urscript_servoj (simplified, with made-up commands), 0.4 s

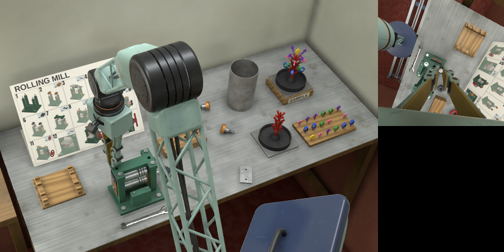R joints 90 21 116 0 43 -105, 31 -626 180, 0 0 -100, 26 -97 0, 12. Torso joints 33. Base. Camera 411 469 1611, -34 -58 -74, -88 47 4
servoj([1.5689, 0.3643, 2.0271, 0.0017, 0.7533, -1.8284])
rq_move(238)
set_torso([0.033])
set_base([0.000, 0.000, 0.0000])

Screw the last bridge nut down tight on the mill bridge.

servoj([1.5690, 0.3652, 2.0257, 0.0036, 0.7534, -1.1776])
rq_move(245)
set_base([0.000, 0.000, 0.0001])
